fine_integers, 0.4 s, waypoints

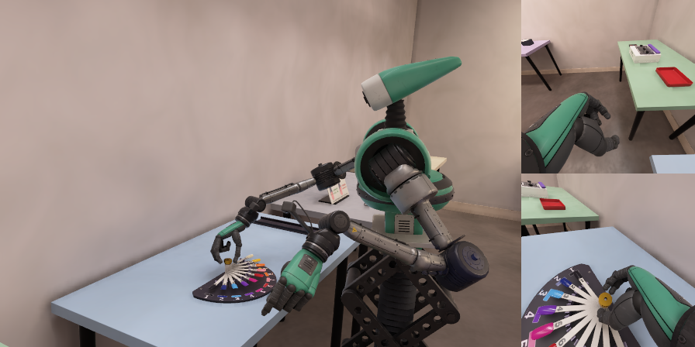R 535 55 73, -18 39 -90, 91 42 0, 35, tips 15 22 124, 24 72 125, 6 72 125, -10 40 65, -22 40 58. L 261 583 220, 54 1 -84, 5 -100 2, 21, tips 15 -22 124, 15 -72 125, 7 -44 74, -9 -40 66, -21 -39 60. Base. Camera 65 1428 677, 25 -95 -20, -96 -27 4
53528,5529,7257,-14855,-23119,-3284,3523,1478,2191,12406,2388,7206,12489,598,7222,12500,-954,3992,6520,-2167,3979,5838,26070,58256,21959,30118,832,8791,2141,1493,-2152,12439,1522,-7188,12548,669,-4397,7395,-949,-3992,6614,-2133,-3913,5962,0,0,0

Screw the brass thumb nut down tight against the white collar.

53439,5551,7216,-14863,-23117,-3268,2636,1479,2591,12406,2388,6806,12489,597,6725,12500,-954,3999,6593,-2067,3879,5938,26056,58254,21961,30117,833,8795,2162,1504,-2140,12441,1519,-7184,12547,667,-4403,7411,-954,-3992,6626,-2113,-3916,5967,0,5,1
